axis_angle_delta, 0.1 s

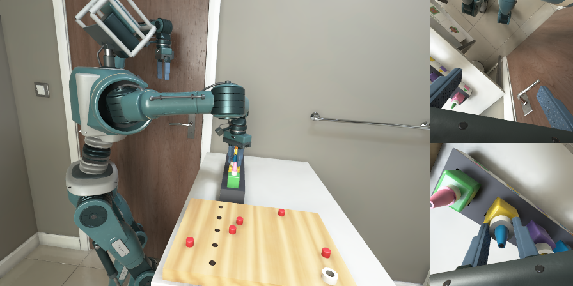R 460 -217 126, 1 0 -100, -27 96 -1, 33. L 266 147 427, 0 0 -100, 0 100 0, 110. Base. Camera -46 -980 479, 45 84 -29, 89 -45 7

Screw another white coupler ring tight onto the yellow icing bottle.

right position: 0.0 0.0 0.0; rotation: 0.02 0.00 -1.00 26.3; gripper: 2.2
left position: 0.0 0.0 0.0
base: 0.0 0.0 0.0
